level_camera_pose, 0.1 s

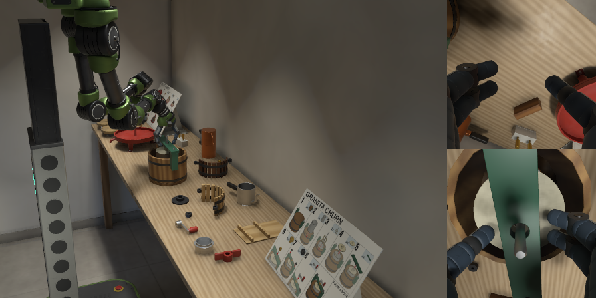R -268 760 2171, -1 100 -2, -91 -1 -40, 53, tips 0 -37 145, 12 34 147, -12 34 147. L -446 713 2371, 3 100 -2, -78 3 63, 48, tips 0 33 146, 12 -32 146, -12 -32 147. Base. Camera 1753, 1 34 94, 100 -2 0
R433690793499600498409499460053t500500500i500500500m500500500 L389678843503600498422503563048t500500500i500500500m500500500 B500500500

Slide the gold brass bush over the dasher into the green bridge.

R433690793499600498409499460056t500499500i500502500m500502500 L389678843503600498422503563047t500499500
